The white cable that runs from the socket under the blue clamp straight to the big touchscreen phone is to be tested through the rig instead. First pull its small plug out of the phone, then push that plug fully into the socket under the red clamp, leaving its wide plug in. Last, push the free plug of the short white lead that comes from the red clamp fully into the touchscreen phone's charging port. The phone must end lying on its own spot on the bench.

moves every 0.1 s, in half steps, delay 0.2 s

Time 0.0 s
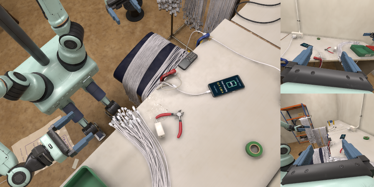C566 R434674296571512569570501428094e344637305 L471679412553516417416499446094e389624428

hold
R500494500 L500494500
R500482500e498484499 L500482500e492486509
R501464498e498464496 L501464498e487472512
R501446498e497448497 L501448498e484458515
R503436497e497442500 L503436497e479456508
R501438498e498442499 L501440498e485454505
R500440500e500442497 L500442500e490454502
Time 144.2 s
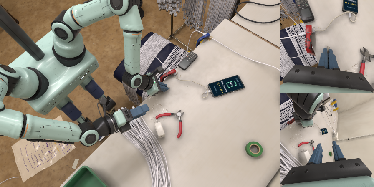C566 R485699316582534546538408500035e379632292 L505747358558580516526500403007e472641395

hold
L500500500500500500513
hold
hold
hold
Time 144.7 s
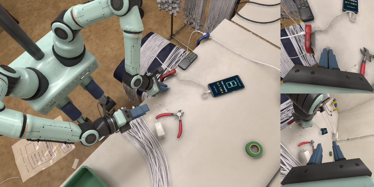C566 R485699316582534546538408500035e379632292 L505747358558580515526500403019e472642395

hold
hold
R500500500500500500540 L500492500
R500500500500500500540 L500482500
R500500500500500500540 L500466500
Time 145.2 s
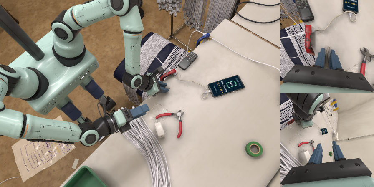C566 R485699316582534546538408500036e379632292 L505747358558580516526500403020e472642395

R500500500500500500519 L500452500
L504440501500504500500
L511432502501506498500
L526430504501514498500
L539430505501524496540
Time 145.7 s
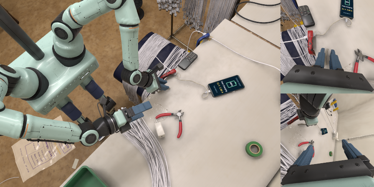C566 R485699316582534546538408500094e379632292 L505738358559580515525500403020e469635397

L550432507500532494540
L553434509501534493540
L549444508501530496534
L540456506501524496500
L526474504500516497500
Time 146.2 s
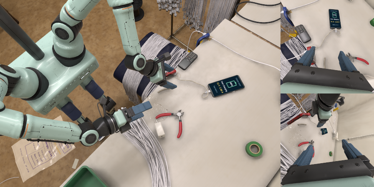C566 R485699316582534546538408500094e379632292 L515723359563577503505500400091e461624405

L513486501
hold
hold
hold
hold
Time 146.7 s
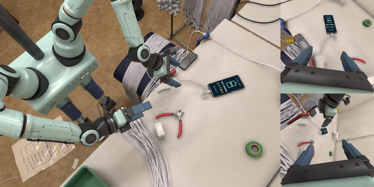C566 R485699316582534546538408500094e379632292 L519718360564576497496500400094e457620409

hold
hold
hold
hold
hold
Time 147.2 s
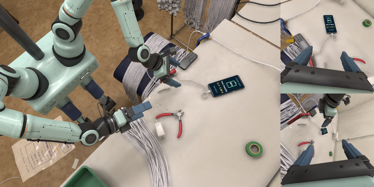C566 R485699316582534546538408500094e379632292 L519718360564576497496500400094e457621409

hold
hold
hold
hold
hold
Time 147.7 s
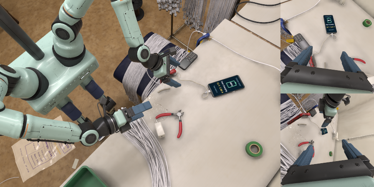C566 R485699316582534546538408500094e379632292 L519718360564576497496500400094e457621409

hold
hold
hold
hold
hold
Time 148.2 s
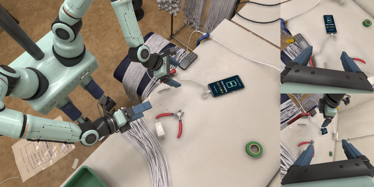C566 R485699316582534546538408500094e379632292 L519718360564576497496500400094e457621409

done
